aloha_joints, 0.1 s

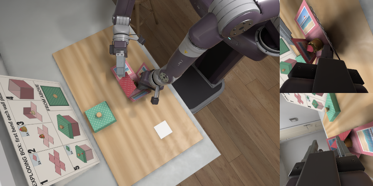R joints 9 38 60 63 -72 -63 108, 544 -74 906, 54 77 -34, -19 -28 -94, 62. L joints -18 40 42 80 -64 -16 -55, 491 -7 821, 31 -36 -88, -58 67 -47, 0. Torso joints 736. Base. Camera 678 255 1622, -19 -28 -94, -82 57 0
[-0.308, 0.705, 0.741, 1.389, -1.123, -0.279, -0.958, 0.00, 0.156, 0.664, 1.046, 1.108, -1.249, -1.102, 1.889, 0.66, 0.736, 0.000, 0.000, 0.000]

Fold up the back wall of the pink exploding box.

[-0.309, 0.727, 0.736, 1.378, -1.127, -0.273, -0.955, 0.00, 0.153, 0.695, 1.013, 1.082, -1.268, -1.095, 1.924, 0.66, 0.735, 0.000, 0.000, 0.000]
